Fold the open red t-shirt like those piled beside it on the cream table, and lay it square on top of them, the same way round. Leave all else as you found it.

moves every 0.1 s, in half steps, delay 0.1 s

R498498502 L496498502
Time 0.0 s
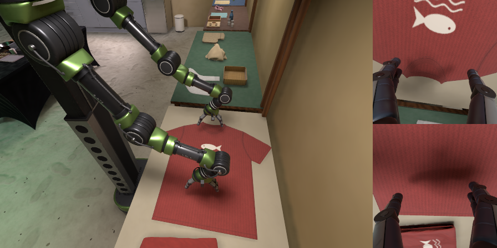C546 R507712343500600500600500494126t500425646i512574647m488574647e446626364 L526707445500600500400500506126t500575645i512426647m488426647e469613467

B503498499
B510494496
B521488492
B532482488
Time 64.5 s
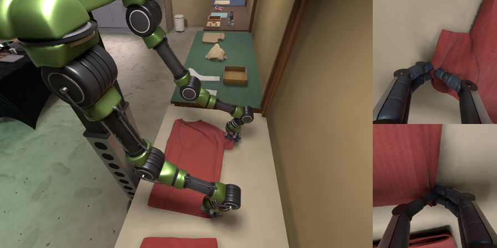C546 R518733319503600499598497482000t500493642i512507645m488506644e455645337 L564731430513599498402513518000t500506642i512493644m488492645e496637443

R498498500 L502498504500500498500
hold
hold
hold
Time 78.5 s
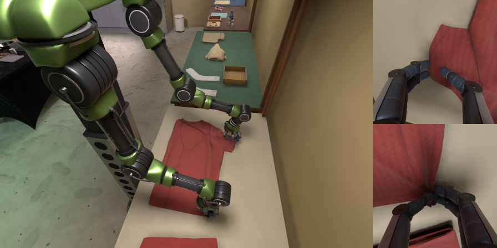C546 R515731320515599497597484482000t500494642i512507645m488507644e443647340 L562728429517598497403518517020t500519646i512482647m488482647e490640444

Lm500499500
L500498500t500504500i500496500m500497500
L500496500m500497500
hold
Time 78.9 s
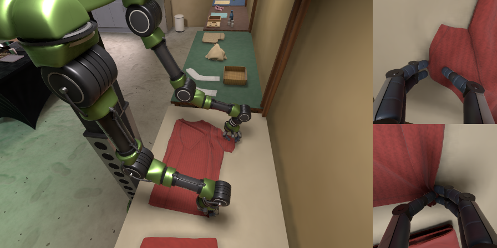C546 R515731320515599497597484482000t500494642i512507645m488507644e443647340 L562728429517598497403518517028t500523646i512478647m488478647e490640444

hold
L498494502
L496488502500500498500
L496478503498500496500
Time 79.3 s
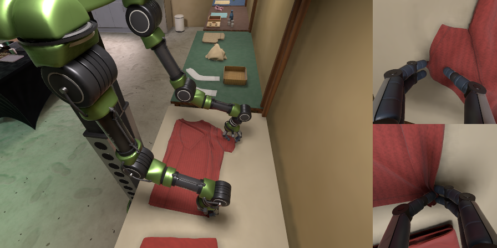C546 R515731320515599497597484482000t500494642i512507645m488507644e443647340 L562728429517598497403517517032t500525646i512476647m488476647e490640444

L493468505499500494500
L491460509499500494500
L486456512499500494500
L484460518499500494500
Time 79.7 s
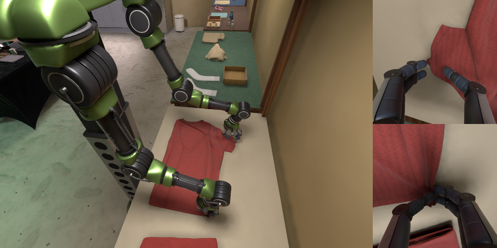C546 R515731320515599497597484482000t500494642i512507645m488507644e443647340 L561723430520598496404520517032t500525646i512476647m488476647e486641445

L479470524499500494500
L474480533499500494500
L469488543
L465492552500500496500
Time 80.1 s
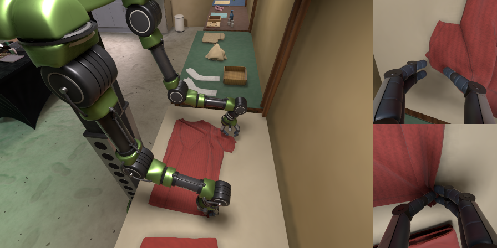C546 R515731320515599497597484482000t500494642i512507645m488507644e443647340 L558719433523597496404524517032t500525646i512476647m488476647e479644447

L461494560500500496500
L456496565
L454496567
L454496565500500498500
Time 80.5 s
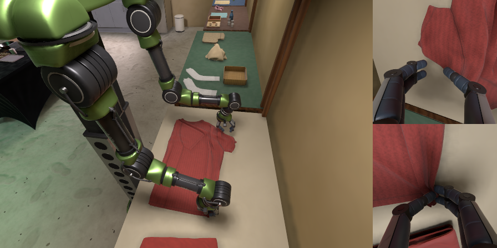C546 R515731320515599497597484482000t500494642i512507645m488507644e443647340 L552718442525597495405525517032t500525646i512476647m488476647e471646449

L454498561
L453500557
L449504552
L448510550502500502500
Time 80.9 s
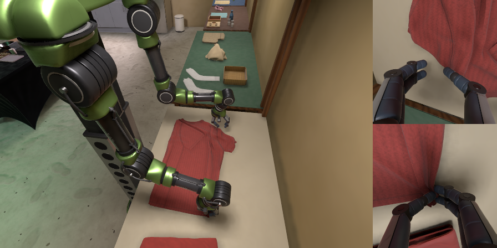C546 R515731320515599497597484482000t500494642i512507645m488507644e443647340 L545718452526597495405526517032t500525646i512476647m488476647e463647451

L444516550501500506500
L446522548501500508500
L448526544503500510500
L455528537503500510500
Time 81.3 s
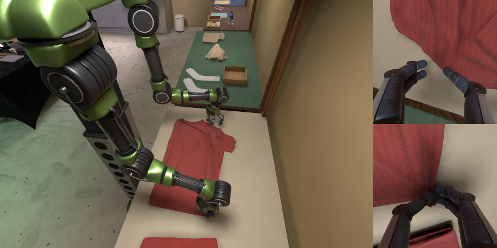C546 R515730320515599497597484482000t500494642i512507645m488507644e443647340 L537720459523597496404523517032t500525646i512476647m488476647e457648452

L464528528503500510500
L474528519503500512500
L482528512503500512500
L489524507503500512500
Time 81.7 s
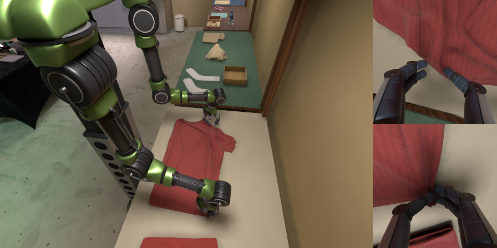C546 R515730320515599497597484482000t500494642i512507645m488507644e443647340 L532725464517598497403517518032t500525646i512476647m488476647e455648452

L493522505503500510500
L498514504503500508500
L498508502
hold
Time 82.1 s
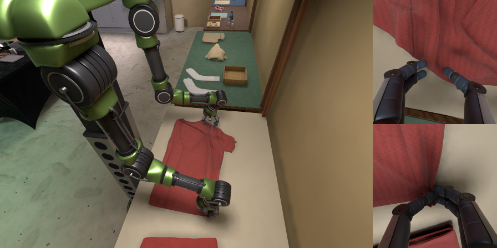C546 R515731320515599497597484482000t500494642i512507645m488507644e443647340 L531728465511599498402512518032t500525646i512476647m488476647e459648452

hold
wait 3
L498500500500504502500t500499500
L498502498500508502500
L496504498500516504500
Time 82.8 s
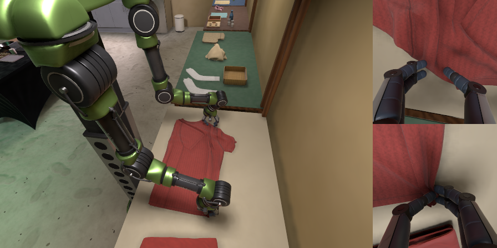C546 R515731320515599497597484482000t500494642i512507645m488507644e443647340 L531728465511599498402511518032t500525646i512476647m488476647e459648452

L496504498501522506500
L494506497503526506500
L494508497503528506500
L494512497503530506500
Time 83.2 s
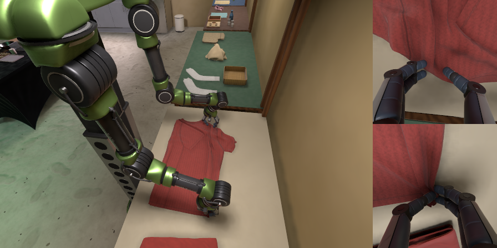C546 R515730320515599497597484482000t500494642i512507645m488507644e443647340 L530729464508600498404508528031t500524646i512476647m488476647e461648452

L494512497501530506500
L494514497501530506500
L494516499502528504500
L494514499503524504500
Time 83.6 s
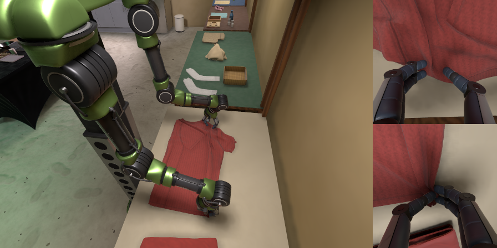C546 R515731320515599497597484482000t500494642i512507645m488507644e443647340 L530731464504600498410504543031t500524646i512476647m488476647e462647452

L494512499502518502500
L496508502
L500504504500506500500t500501500
L501504510
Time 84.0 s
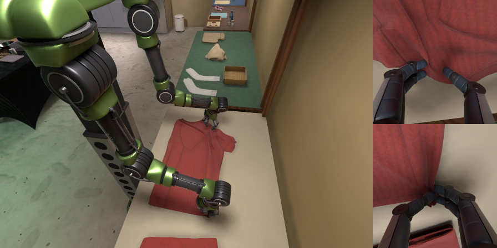C546 R515730320515599497597484482000t500494642i512507645m488507644e443647340 L529733464502600499415502552031t500524646i512476647m488476647e462647452

L504504515
L506504517t500502500i500501499
L508504519
L508504521
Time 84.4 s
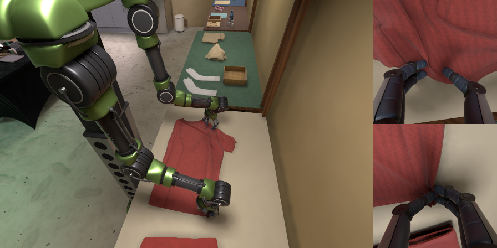C546 R515731320515599497597484482000t500494642i512507645m488507644e444647340 L530733465501600499416502553030t500523645i512476647m488476647e463647452

L508502521t500502501
L508502521
L508502521t500503501
L508504521
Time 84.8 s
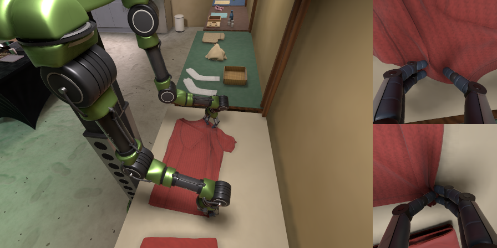C546 R515731320515599497597484482000t500494642i512507645m488507644e444647340 L531733468501600499416502554030t500524645i512477646m488477646e464647452

L506504521i500499501
L506504521
L506504519t500502501
L506504517
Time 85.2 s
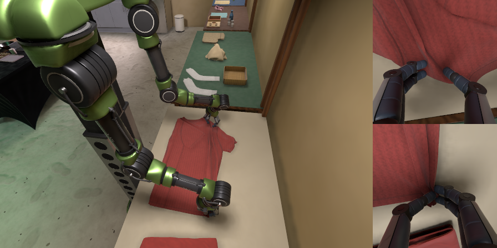C546 R515731320515599497597484482000t500494642i512507645m488507644e443647340 L532733471501600499415502553031t500524645i512476647m488477646e466647453

L505504513
L503504510
Li500501500
Lm500500501
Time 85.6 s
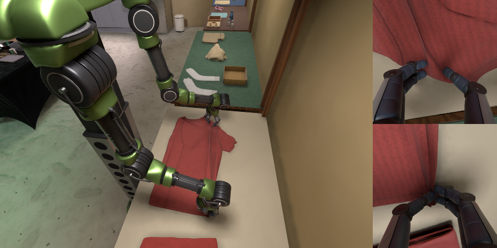C546 R515731320515599497597484482000t500494642i512507645m488507644e443647340 L533733472501600499416502553031t500524645i512476647m488477646e467647453

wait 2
Lt500503502
L498500502
L498494502498498496500
L498488502497498494500
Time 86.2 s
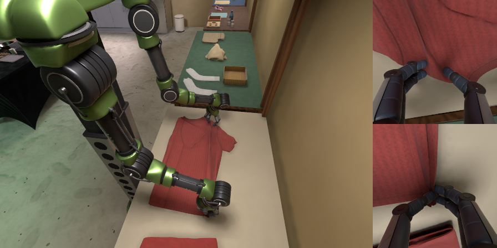C546 R515731320515599497597484482000t500494642i512507645m488507644e444647340 L533733473501600499415502553031t500525646i512477647m488477647e467647453

L498478502493496489500t500502500m500500499
L498468502492496487500
L498460500492494485500t500499499
L501456494492492485500t500505499i500493500m500493500
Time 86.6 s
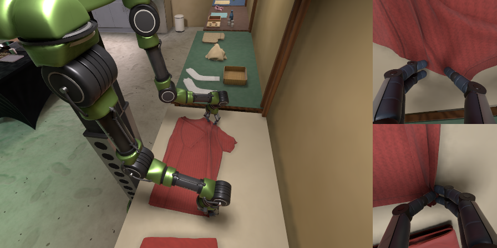C546 R515730320515599497597484482000t500494642i512507645m488507644e443647340 L533730473506600496415508552033t500527646i512477647m488477647e464647453

L506454485492488483500t500507499i500491500m500491500
L513456473490486483500
L523458460490482483500
L528462449492482485500t500501500
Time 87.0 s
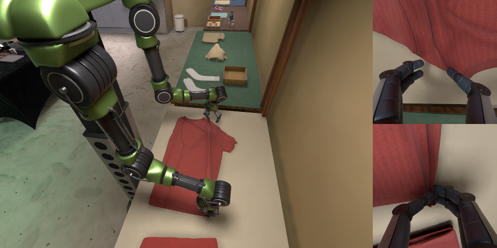C546 R515730320515599497597484482000t500494642i512507645m488507644e443647340 L535723471516598492413518546047t500533645i512469647m488469647e458648452

L533468442493480487500
L534476438495482491500
L534484438497482494500
L532490435498482496500
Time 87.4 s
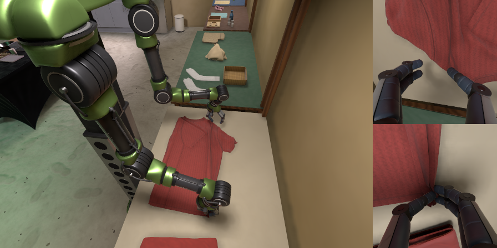C546 R515730320515599497597484482000t500494642i512507645m488507644e443647340 L540718462523597491410525536048t500533646i512468647m488468647e458648452

L530496433498482498500
L531498429498482500500
L531500427500484502500
L531502425500484502500
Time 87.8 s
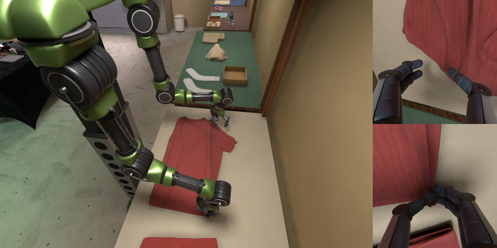C546 R515730320515599497597484482000t500494642i512507645m488507644e443647340 L546718451525597493407526527048t500533646i512468647m488468647e462647451

L531502423500484502500
L531504427500486502500
L530504433500490504500
L527508441499494506500
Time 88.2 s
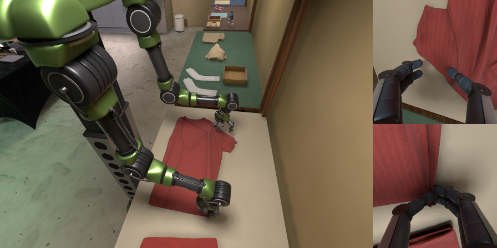C546 R515731320515599497597484482000t500494642i512507645m488507644e443647340 L551718440524597496405524520048t500533646i512468647m488468647e468647449

L524512453501496508500
L521518462501498510500
L518524472502498514500
L515524480502500514500
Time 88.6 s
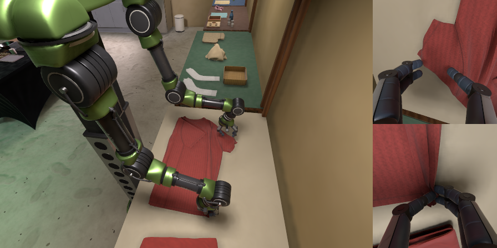C546 R515731320515599497597484482000t500494642i512507645m488507644e443647340 L555721433520598497404520518048t500533646i512468647m488468647e476645447

L510522485502500514500
L505516491
hold
hold
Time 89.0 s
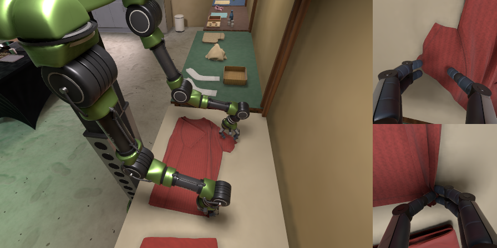C546 R515731320515599497597484482000t500494642i512507645m488507644e443647340 L557724430513599498402513518048t500533646i512468647m488468647e485642445

hold
hold
L500502500500500502500
L504504500500500504500
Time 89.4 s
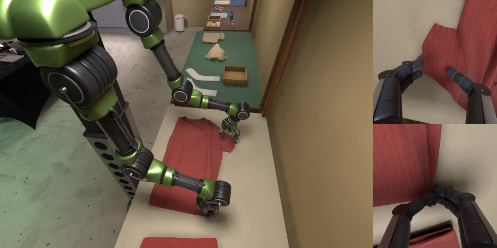C546 R515730320515599497597484482000t500494642i512507645m488507644e443647340 L556724430512599498402513518048t500533646i512468647m488468647e486642444

L506510503501500506500
L508514503501500508500
L507518505503500510500
L508518503503500510500
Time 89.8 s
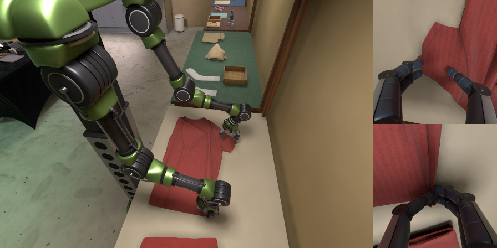C546 R515731320515599497597484482000t500494642i512507645m488507644e443647340 L557726430509600498402509518048t500533646i512468647m488468647e489640444

L505520505
L504522502501500506500
L504524502501500506500
L502524502
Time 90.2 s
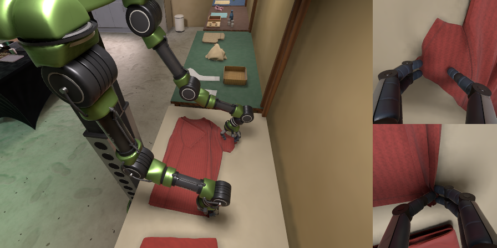C546 R515731320515599497597484482000t500494642i512507645m488507644e443647340 L559730431504600499402505518048t500533646i512468647m488468647e496637443

L500520502
L498516502500500502500
L498510502
hold
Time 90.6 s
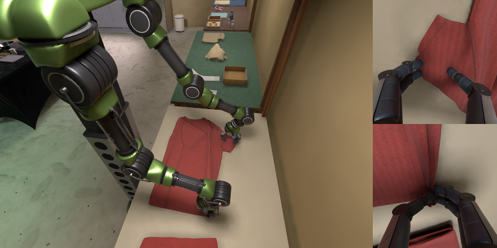C546 R515731320515599497597484482000t500494642i512507645m488507644e443647340 L559733431502600500402502518048t500533645i512468647m488468646e501634442

hold
hold
Lt500495499i500504499m500503499
Lt500491498i500507499m500507499
L498504500t500487497i500510498m500509498
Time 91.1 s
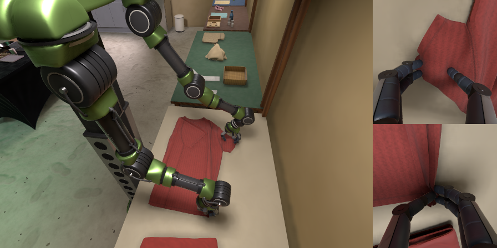C546 R515731320515599497597484482000t500494642i512507645m488507644e443647340 L559733431502600500402502518048t500533645i512468647m488468646e502633442

Lm500508499
Lt500492499i500507499m500507499
Lt500497500i500504500m500504500
Lt500500501i500502501m500502501
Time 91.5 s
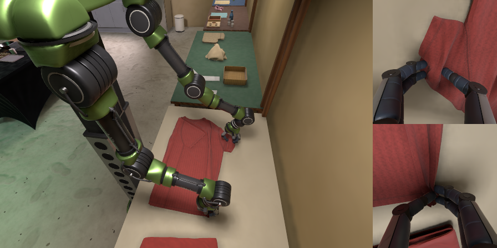C546 R515731320515599497597484482000t500494642i512507645m488507644e443647340 L559734431502600500402502518027t500521643i512477645m488477645e502633442

L498500502
Lt500502501m500500501
hold
Lt500502502i500499501m500499501
Lt500501501i500500501m500500501
Lt500497500i500503500m500502500
Lt500495499i500504499m500504499
Lt500492498i500507499m500506499
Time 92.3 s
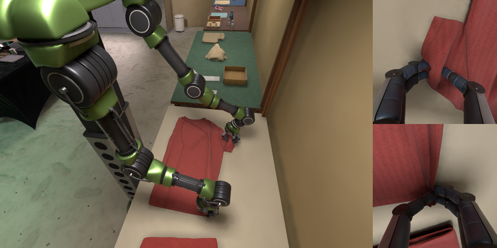C546 R515731320515599497597484482000t500494642i512507645m488507644e443647340 L559733431502600500402502518024t500520644i512480646m488480646e502633442

L498502500t500492498i500506499m500506499
Lt500489496i500509497m500509498
L498500500i500507498
Lt500496499i500505499m500505499
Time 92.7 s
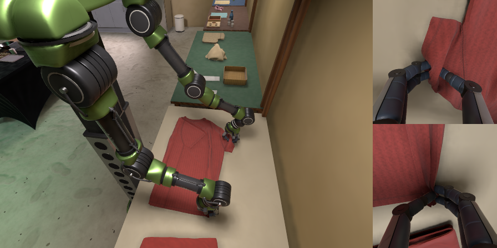C546 R515731320515599497597484482000t500494642i512507645m488507644e443647340 L560734431502600500402502518009t500512642i512486645m488486644e503633442

Lt500500502i500501501m500501501
Lt500499501i500502501m500502501
Li500502500m500502500
Lt500499500m500502500
Lt500498500
hold
L498500502t500493497i500506498m500506498
Lt500489495i500509497m500509497
Lt500485492i500513495m500513495
L500500500t500484492i500514495m500514495
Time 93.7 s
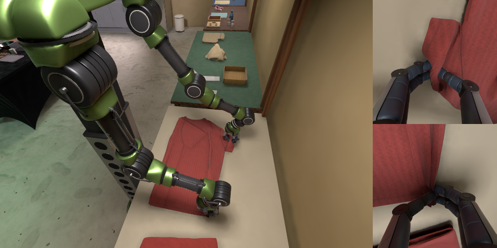C546 R515731320515599497597484482000t500494642i512507645m488507644e443647340 L560733431502600500402502518003t500509643i512490645m488489645e503633442

Lt500484492i500514494
Lm500513494
Lm500513494
Lt500483492
hold
hold
Li500514494
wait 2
R498498500 L498494500499500494500
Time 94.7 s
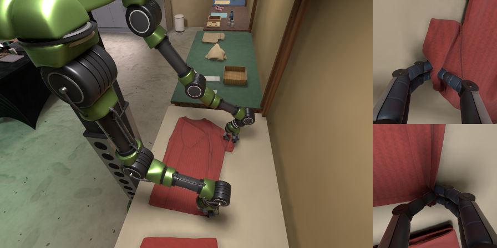C546 R515731320515599497597484482000t500494642i512507645m488507644e443647340 L560733431502600500402502518002t500509643i512490645m488490645e503632442

R498496500500500498500 L496488502497500490500
R496494500498500496500 L496480502498500486500
R496490502 L494474501498500486500
R494488501499500494500 L492466503498500484500
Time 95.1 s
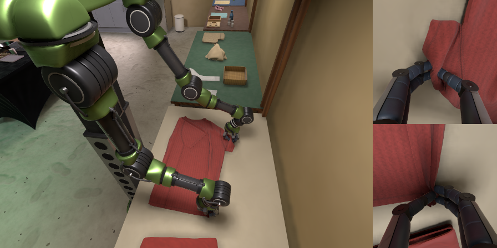C546 R515730320516599497597483482000t500494642i512507645m488507644e443647340 L560732431507600499402507518002t500509643i512490645m488490645e498636443

R494486501499500492500 L488462503496500483500
R492486501499500492500 L483458504496500481500
R492484501497500490500 L477454503496500479500m500514494
R490482503497500490500 L471452505496500479500
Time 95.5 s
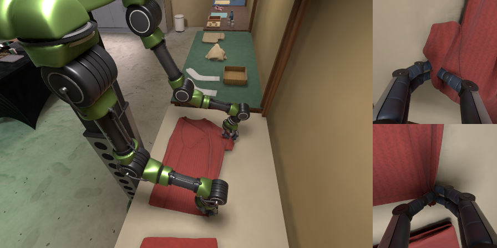C546 R514728320520598496596480482000t500494642i512507645m488507644e440648341 L558726431516599497403516517002t500509643i512490645m488490645e487641445

R485482504497500490500 L467452506497500477500
R485482504497500490500 L461452507496500479500
R481484504499500490500 L457456509496500479500
R482486502499500490500 L453458508496500481500
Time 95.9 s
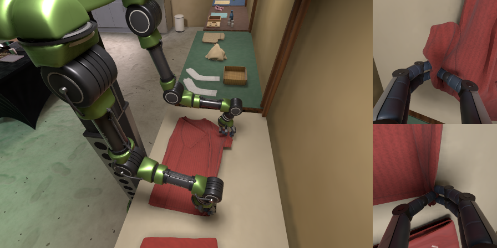C546 R513726320525597495595474483000t500494642i512507645m488507644e434648342 L554719432527596495405528517002t500508643i512490645m488490645e473645447

R479488504499500490500 L451464508496500481500
R481488504497500490500 L448466510496500483500
R477490505497500490500 L444470509496500483500
R477492503497500490500 L442474511498500486500i500515493
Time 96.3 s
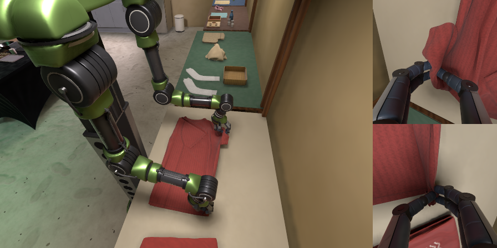C546 R510724321531595494594469483000t500494642i512507645m488507644e428648344 L547713433536593494408537517002t500508643i512490645m488490645e460648450

R475492505499500492500 L440478511498500486500
R475494505499500492500 L438484511497500488500
R475496505499500492500 L438488511497500490500
R475498505499500492500 L436492512499500492500
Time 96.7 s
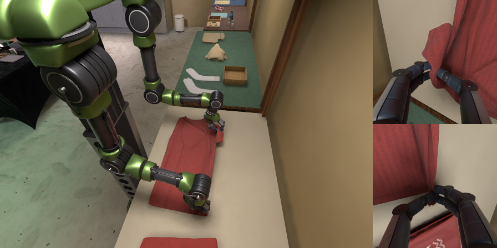C546 R507723321535593494592464483000t500494642i512507645m488507644e423647346 L538710435543590492411544516001t500508643i512490645m488490645e446648452

R475498505499500492500 L436496512499500494500
R475500503499500492500 L436500512499500494500
R475502503499500492500 L438504511
R475504503499500494500 L440508511
